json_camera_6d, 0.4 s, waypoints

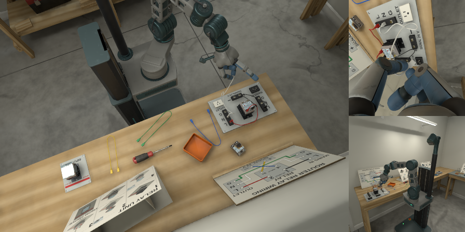R 264 -190 1080, 41 58 70, 62 -74 26, 1, tips 0 -10 157, -24 0 99, 0 10 155, -126 0 136. Base. Camera 1996, -7 -38 -92
{"arm": {"position": [0.264, -0.190, 1.080], "rotation": [-0.671, -0.328, 0.665, 0.618, -0.743, 0.256], "gripper": 0.001, "thumb": [0.000, -0.010, 0.157], "index": [-0.024, 0.000, 0.099], "middle": [0.000, 0.010, 0.155], "ring": [-0.126, 0.000, 0.136]}, "base": [0.000, 0.000, 0.000]}

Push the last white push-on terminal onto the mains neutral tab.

{"arm": {"position": [0.268, -0.188, 1.069], "rotation": [-0.656, -0.313, 0.687, 0.621, -0.741, 0.255], "gripper": 0.000, "thumb": [0.000, 0.000, 0.152], "index": [-0.024, 0.000, 0.099], "middle": [0.000, 0.000, 0.150], "ring": [-0.126, 0.000, 0.136]}, "base": [0.000, 0.000, 0.000]}
